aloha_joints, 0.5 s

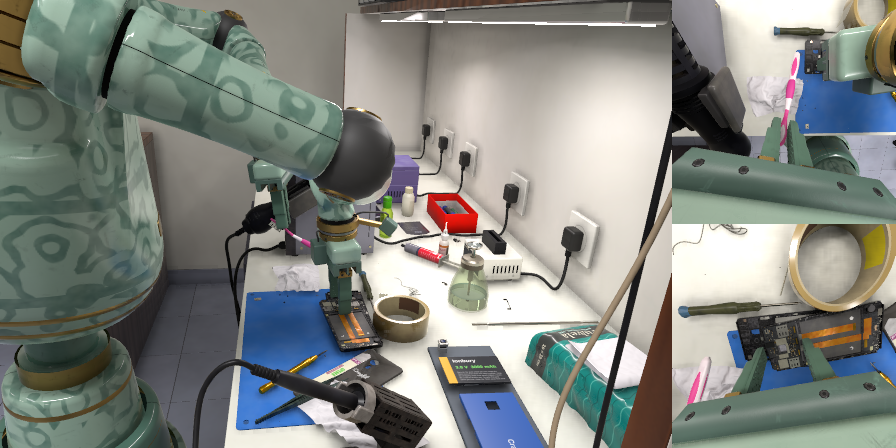R joints 73 8 -105 79 -137 81 61, 434 -1 785, 5 -1 -100, -9 -100 0, 51. L joints 91 37 -114 125 86 -81 91, 366 125 892, 12 -5 -99, -44 -90 -1, 10. Torso joints 357. Base. Camera 150 -737 1234, 32 87 -37, 94 -34 2
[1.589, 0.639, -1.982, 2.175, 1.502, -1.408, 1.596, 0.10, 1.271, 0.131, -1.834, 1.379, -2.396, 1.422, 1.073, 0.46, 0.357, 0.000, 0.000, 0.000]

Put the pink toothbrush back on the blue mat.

[1.589, 0.639, -1.982, 2.175, 1.502, -1.408, 1.596, 0.00, 1.284, 0.138, -1.831, 1.396, -2.391, 1.433, 1.073, 0.46, 0.357, 0.000, 0.000, 0.001]
